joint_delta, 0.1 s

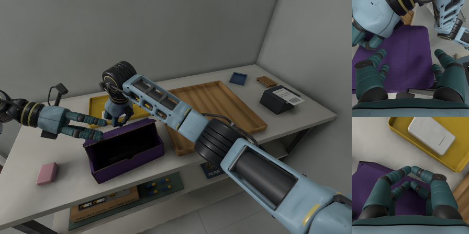R joints 69 -6 -49 54 -138 87 -81, 622 58 96, 31 22 -93, 58 -81 0, 0, tips 19 -5 130, 19 8 130, -19 7 130, -19 -6 130. L joints 51 39 -35 89 -65 85 -107, 495 93 186, -13 -88 -45, -76 -20 61, 95, tips 18 56 131, 19 -55 131, -19 -56 131, -19 57 131. Torso joints 614. Base. Head -16 42. Camera 134 -22 520, 71 -21 -68, -28 -96 0

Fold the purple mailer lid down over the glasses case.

R500500500501500500500501t500501499i500496499m500497499r500504499 L481525509554480470497501t500500500i500500500m500500500r500498501 B500500500 E500500
